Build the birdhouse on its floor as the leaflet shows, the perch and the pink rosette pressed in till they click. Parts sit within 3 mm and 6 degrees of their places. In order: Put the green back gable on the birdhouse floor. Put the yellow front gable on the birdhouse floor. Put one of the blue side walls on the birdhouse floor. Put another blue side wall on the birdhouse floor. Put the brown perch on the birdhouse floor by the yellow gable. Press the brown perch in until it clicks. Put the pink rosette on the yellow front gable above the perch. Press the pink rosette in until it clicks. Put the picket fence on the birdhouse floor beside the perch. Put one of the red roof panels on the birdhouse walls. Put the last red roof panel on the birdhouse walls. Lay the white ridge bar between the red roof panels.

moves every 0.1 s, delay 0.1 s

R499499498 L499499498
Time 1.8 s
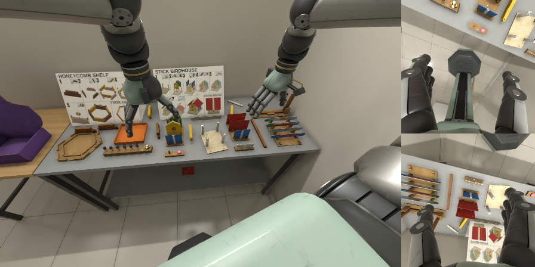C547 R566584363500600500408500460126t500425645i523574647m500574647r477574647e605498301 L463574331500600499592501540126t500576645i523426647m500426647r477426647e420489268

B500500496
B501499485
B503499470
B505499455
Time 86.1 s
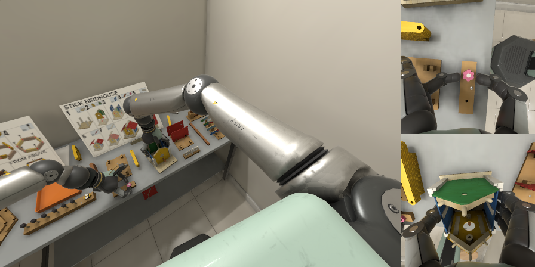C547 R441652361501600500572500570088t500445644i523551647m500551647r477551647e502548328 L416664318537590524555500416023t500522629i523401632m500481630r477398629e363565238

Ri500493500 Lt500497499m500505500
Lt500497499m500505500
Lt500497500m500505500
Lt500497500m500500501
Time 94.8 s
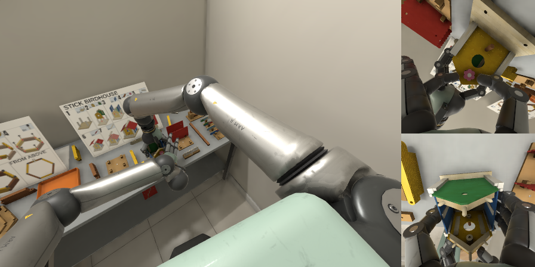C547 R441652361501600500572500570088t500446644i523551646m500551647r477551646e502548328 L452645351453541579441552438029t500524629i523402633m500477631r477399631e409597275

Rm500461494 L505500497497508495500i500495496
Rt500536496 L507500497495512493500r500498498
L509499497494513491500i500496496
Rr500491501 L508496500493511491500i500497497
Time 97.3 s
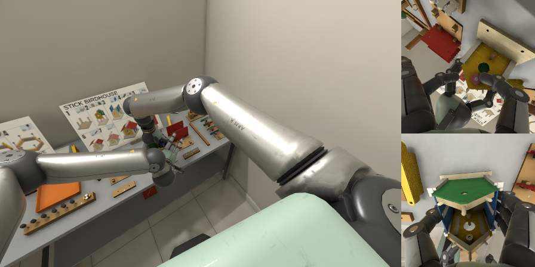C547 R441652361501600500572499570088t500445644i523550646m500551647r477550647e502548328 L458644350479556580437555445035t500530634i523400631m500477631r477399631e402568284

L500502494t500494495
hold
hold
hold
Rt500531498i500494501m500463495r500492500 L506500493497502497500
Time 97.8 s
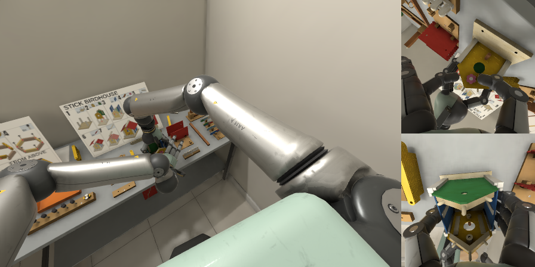C547 R441652361500600500572499570088t500445644i523550646m500551647r477550647e502548328 L457646348475552582436555446030t500525629i523400631m500477631r477399631e403576283

Rt500527500i500498502m500466497r500497501 L509500486494504494500
Rt500522502i500503502m500470499r500502501 L509499477491505489500e483477497
Rt500516504i500508502m500475502r500507502 L506498467488504484500e472476489
Rt500511505i500513500m500479503r500510501 L498495459488499480500e464485477
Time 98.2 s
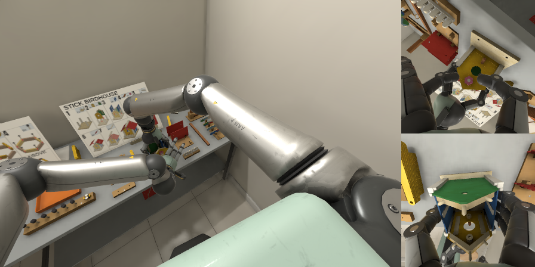C547 R441652361500600500572500570089t500445645i523552648m500552647r477552647e502548328 L460646343484560578439556444029t500524629i523400631m500477631r477399631e399571282

Rt500507505i500511499m500481503r500511500 L489493456488493478500e459495468
Rt500503503i500507498m500484502r500508498 L483493456488489477500e456498460
Rt500500502m500487502 L479494459488488477500e454497451
Rt500497501m500490502r500503499 L474495469488487476500e453493442
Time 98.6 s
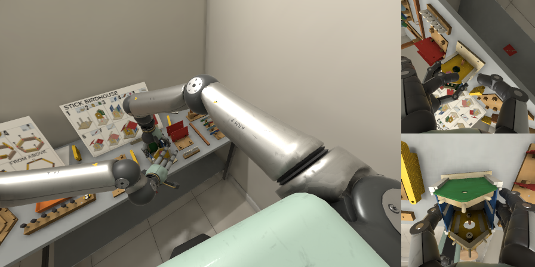C547 R441651361500600500572500570091t500443649i523564648m500552650r477563648e502548328 L456644325500575566462561430029t500524629i523400631m500477631r477399631e383568270

Rt500497500m500494501 L469495480488487476500e457492436
Rt500497499m500497500 L465494489489487476500e464492434
Rt500496498m500500499 L462495494489487475500e472491436
Rt500495498m500503499 L461496495488487475500
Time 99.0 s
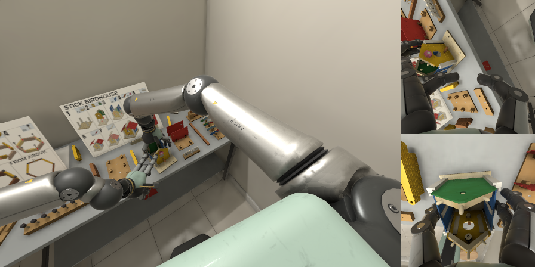C547 R441652361501600500572500570095t500438649i523566647m500551650r477566647e502548328 L444643315516583553498554416029t500524629i523400631m500477631r477399631e365565244

Rt500495498m500506499 L461496496488487475500
Rt500496498m500509498 L462497496489488475500
Rt500498498m500511497 L462497496489487476500
Rm500509498 L463496495488487476500
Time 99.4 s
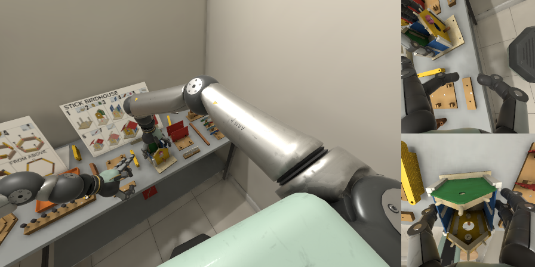C547 R441652361500600500572500570105t500433646i523566647m500556649r477566647e502548328 L428641313538581544531533411029t500524629i523400631m500477631r477399631e359562222

Rm500506498 L466497495489488477500
L473498496492491482500
L483499496494494488500
Rm500501500 L492498498497497494500
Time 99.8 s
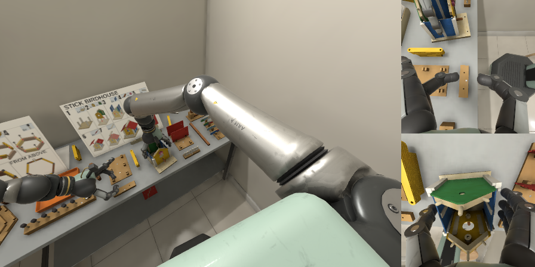C547 R441652361500600500572500570114t500433645i523566647m500565647r477566647e503548329 L413640311556573540553505415029t500524629i523400631m500477631r477399631e358561212

hold
hold
hold
hold
hold
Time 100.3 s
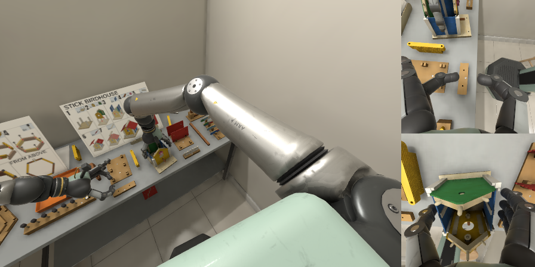C547 R441652361500600500572500570116t500433645i523566647m500566647r477566647e502548329 L411640311559571539556500417029t500524629i523400631m500477631r477399631e358561211

L502500500
hold
R502499500 L502499500
hold
R502499499
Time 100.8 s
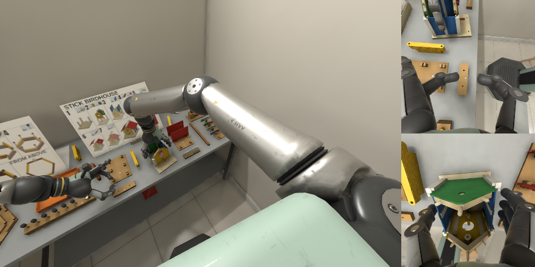C547 R441652362500600500572500570116t500433645i523566647m500566647r477566647e502548328 L411640311559571539556500417029t500524629i523400631m500477631r477399631e358561211

L501499500500501501500i500497498m500501500r500498498
R502495499 L499498501499507504500t500501500m500503499
R502490499 L496497503499515508500t500499499i500500499m500506498r500500499e500492529
R502480500 L493496507498525515500t500500499i500499499m500501499r500498498
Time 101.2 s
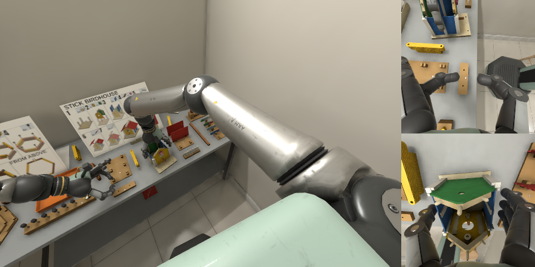C547 R441651362500600500572500570116t500433645i523566647m500566647r477566647e503548329 L411640311559572536552501414028t500524629i523398630m500478631r477400631e358561213

R502471500 L490495509497534520500t500499500m500498500r500496496
R505464501 L489493509496540523500r500496496
R510461504 L488491507496541524500e521469570
R520468513 L488489501499539522500r500496496e521465552
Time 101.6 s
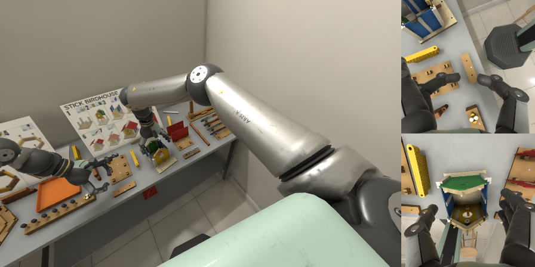C547 R442641362500600500572500570116t500433645i523566647m500566647r477566647e505540330 L406639314548587509507506400027t500524629i523397629m500479630r477401632e362554236

R530478521 L487487493502537520500r500496496e516464531
R536487525499504500500 L485486484505534517500r500496496e507470508
R537492525500511500500 L484483480507532514500e498476490
R533498517500523500500 L484485477508531512500e496483484
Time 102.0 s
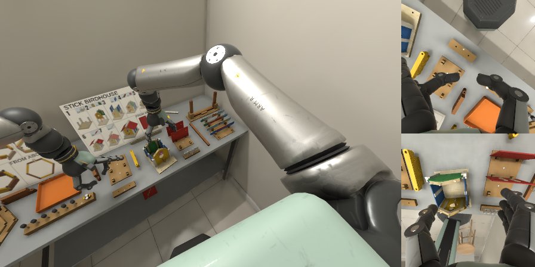C547 R452630370500600500573500568116t500432645i523566647m500566647r477566647e514533333 L399634311521598492452503412028t500524629i523397629m500478630r477401633e367539248

R527498510500534500500 L485484479508529512500e495482480
R525501505500541500500 L490488483506522509500r500496496e498482485
R523502502500543500500 L494492489503515506500e500487492
R523506498501542502500 L498496495501507503500
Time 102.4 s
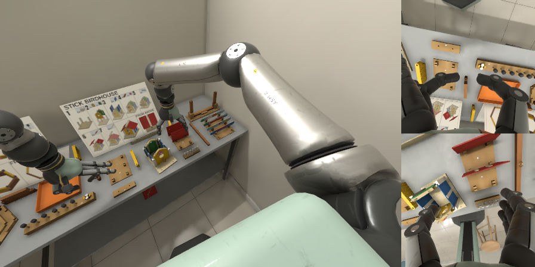C547 R465630376500600500596500528116t500432645i523566647m500566647r477566647e526534339 L392628303503600499421501439028t500524629i523397629m500478630r477402633e364531239

R523511494502541503500 L500498498500502501500
R521516487503536506500 Lr500496496
R520522479505532509500
R520526474507529511500
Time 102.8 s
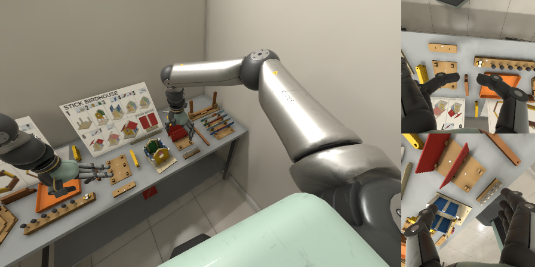C547 R473634374496600504595505470116t500432645i523566647m500566647r477566647e541540343 L390628302500600500417500445028t500524629i523397629m500478630r477402633e364530237

R520526473507528511500
R518526474506528511500 Lr500496496
R516525476506526510500
R513520481505520508500
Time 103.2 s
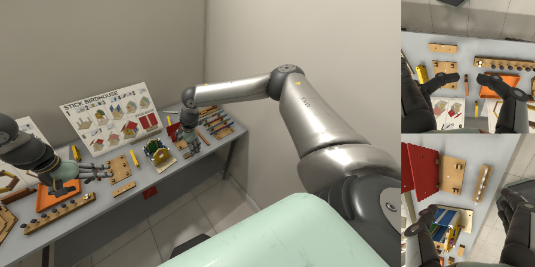C547 R481646363484597518572524435116t500432645i523566647m500566647r477566647e561550344 L390627302500600500417500444028t500524629i523397629m500478630r477402633e364530238

R510513486503514505500
R505506493502507502500 Lr500496496
R502502497501502501500
hold
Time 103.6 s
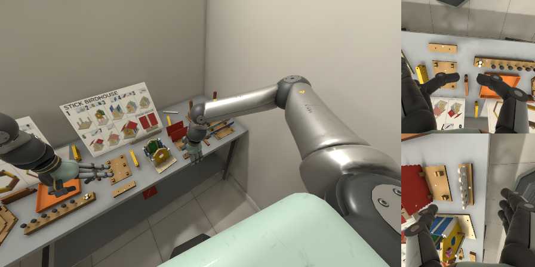C547 R485652358481594527553533422116t500432645i523566647m500566647r477566647e567556343 L390627302500600500417500444028t500524629i523397629m500478630r477403634e364530238

hold
hold
Lr500496497
hold
R500499500
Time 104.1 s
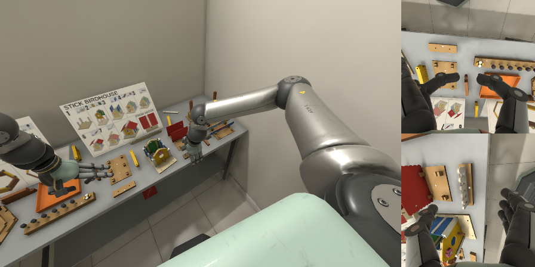C547 R485652357481594527553534422116t500432645i523566647m500566647r477566647e568556343 L390628302500600500417500444028t500524629i523397629m500478630r477402633e364530238

L500499499r500496496
hold
Lr500496497
Lr500497498
Rt500511501i500488501m500488501r500489501 Lr500497497
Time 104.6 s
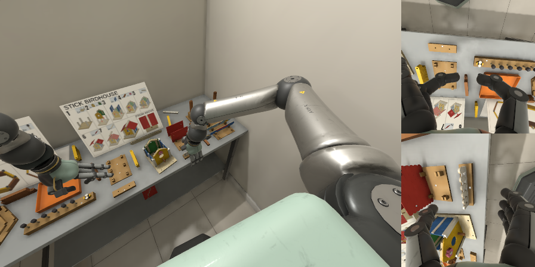C547 R485652358481594527553533422116t500432645i523566647m500566647r477566647e567556343 L390628302500600500417500444028t500524629i523397629m500478630r477400632e364530238

Rt500522504i500480503m500480503r500480503 L501499499
Rt500522504i500480503m500480503r500480503 Lr500498498
Rt500519501i500480501m500480501r500480501
Rt500513500i500480500m500480500r500480500
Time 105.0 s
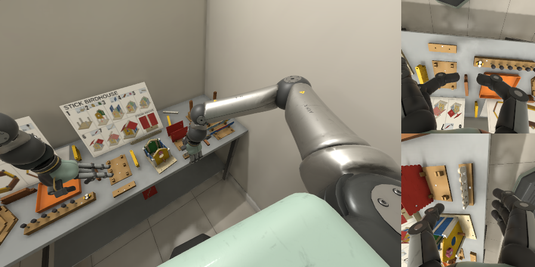C547 R485652358481594527553534422084t500448648i523549649m500550649r477550649e567556343 L390627302500600500417500444028t500524629i523397629m500478630r477400631e364530238

Rt500510498i500480498m500480498r500480498
Rt500509497i500481497m500481497r500481497
Rt500509497i500481496m500481496r500481496
Ri500482495m500482495r500482495
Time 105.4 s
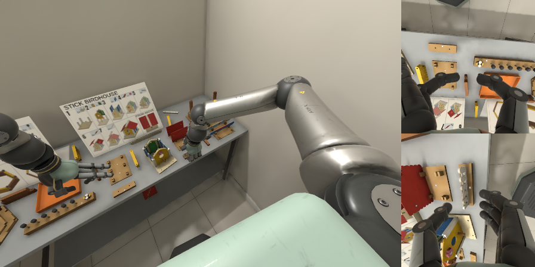C547 R485652358481594527553534422047t500461647i523526648m500526648r477527648e567556343 L390627302500600500417500444028t500524629i523397629m500478630r477399631e364530238

Ri500483495m500483495r500483495
Ri500485495m500485495r500485495
Ri500488495m500487495r500487495
hold
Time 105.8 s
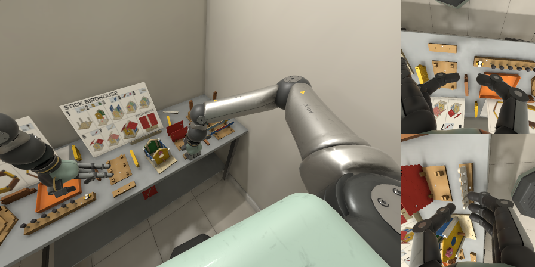C547 R485652358481594527553533422021t500467645i523505642m500506642r477506642e567556343 L390627302500600500417500444028t500524629i523397629m500478630r477399631e364530238

R500502500
R500506500
R499511500i500499500e494502501
R498515500e493505501
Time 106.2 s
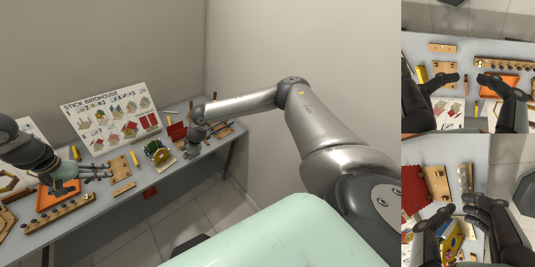C547 R485653358481594527553533422012t500467645i523498639m500498639r477498639e567556343 L390627302500600500417500444028t500524629i523397629m500478630r477399631e364530238

R499515500e494508500
R500513499e495510499
R501510499500500500500
R501508499
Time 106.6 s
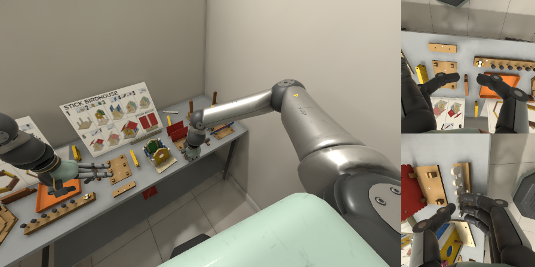C547 R484660358481594527553533422012t500467645i523498639m500497639r477498639e565559343 L390627302500600500417500444028t500524629i523397629m500478630r477399631e364530238

R501505499
hold
hold
hold
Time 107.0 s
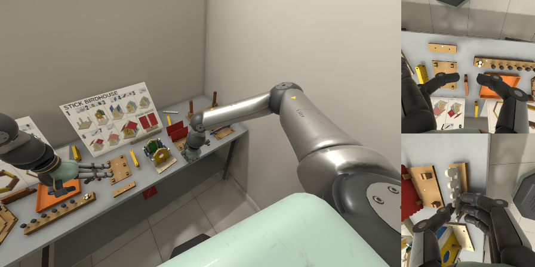C547 R484662358481594527553533422012t500467645i523498639m500497639r477498639e565561343 L390627302500600500417500444028t500524629i523397629m500478630r477399631e364530238

Rt500506502i500493496m500493496r500493496
Rt500508500
Rt500509500i500494496m500494496r500493496
Rt500510499i500496497m500496497r500496497
Rt500510499i500498497m500498497r500497497
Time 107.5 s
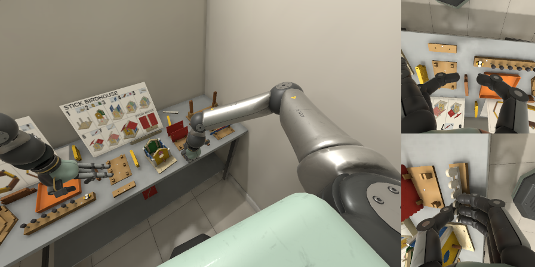C547 R484662358481594527553533422000t500474646i523491635m500491635r477491635e565561343 L390627302500600500417500444028t500524629i523397629m500478630r477399631e364530238

Rt500510498i500498497m500497497
Rt500511498i500497497r500497497
Rt500510498i500497498
hold
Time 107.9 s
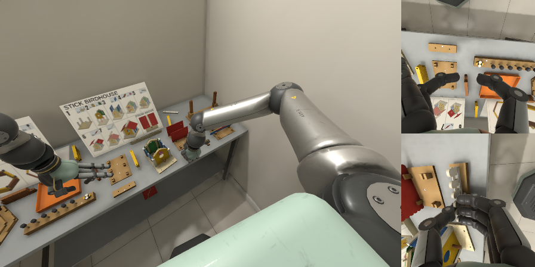C547 R484662358481594527553533422000t500476646i523491634m500491634r477491634e565561343 L390627302500600500417500444028t500524629i523397629m500478630r477399631e364530238

hold
R501497499
R500493499
R499485497500499500500
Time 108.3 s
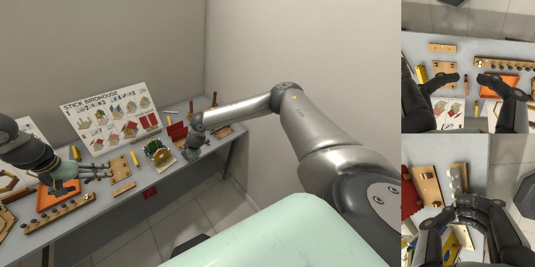C547 R484661358481594527553533422000t500476647i523491634m500491634r477491634e565560343 L390627302500600500417500444028t500524629i523397629m500478630r477399631e364530238

R496479492500498500500
R487482480500495500500
R479490468500492499500
R472498462500491499500
